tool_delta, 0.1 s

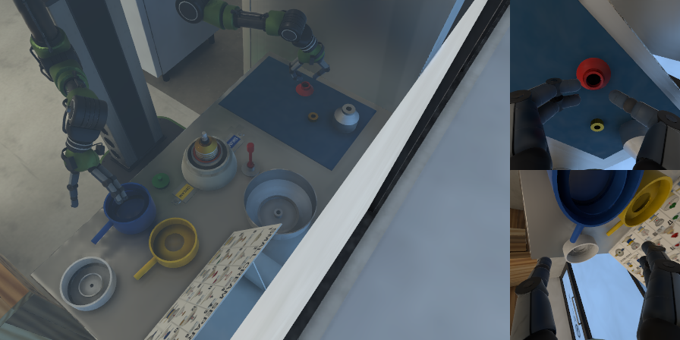R -409 900 473, 23 76 -60, 94 -32 -5, 126, tips 0 -75 146, 12 74 147, -12 74 147. L 197 1003 1025, 1 100 -1, 100 -1 -2, 36, tips 0 27 130, 12 -26 131, -12 -26 131. Base. Camera 1844, 1 85 53, 100 -1 0

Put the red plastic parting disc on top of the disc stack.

R500500500t500500500i500500500m500500500 L500500504t500500500i500500500m500500500 B500500500
